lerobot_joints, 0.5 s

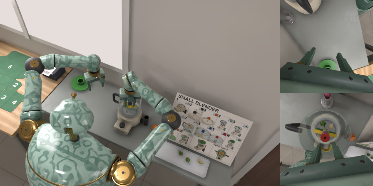R joints 118 23 -90 94 -114 116 4, 494 -70 187, 0 0 -100, 50 -87 0, 35. L joints 135 31 -122 93 146 -92 128, 534 178 164, 0 0 -100, -77 64 0, 70. Torso joints 252. Base. Camera -243 -409 1318, 58 22 -78, 42 -91 5
{"right_j1.pos": 117.8, "right_j2.pos": 22.6, "right_j3.pos": -90.2, "right_j4.pos": 94.4, "right_j5.pos": -113.6, "right_j6.pos": 116.3, "right_j7.pos": 3.8, "right_grip.pos": 32, "left_j1.pos": 135.2, "left_j2.pos": 31.2, "left_j3.pos": -121.8, "left_j4.pos": 93.2, "left_j5.pos": 145.7, "left_j6.pos": -92.0, "left_j7.pos": 128.5, "left_grip.pos": 64, "t1.pos": 251.8, "forward.pos": 0.0, "left.pos": 0.0, "turn_left.pos": 0.0}

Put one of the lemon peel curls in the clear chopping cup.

{"right_j1.pos": 114.0, "right_j2.pos": 23.3, "right_j3.pos": -91.1, "right_j4.pos": 96.5, "right_j5.pos": -115.4, "right_j6.pos": 112.9, "right_j7.pos": 6.6, "right_grip.pos": 31, "left_j1.pos": 135.2, "left_j2.pos": 31.2, "left_j3.pos": -121.8, "left_j4.pos": 93.2, "left_j5.pos": 145.7, "left_j6.pos": -92.0, "left_j7.pos": 128.5, "left_grip.pos": 64, "t1.pos": 251.9, "forward.pos": 0.1, "left.pos": 0.0, "turn_left.pos": 0.0}
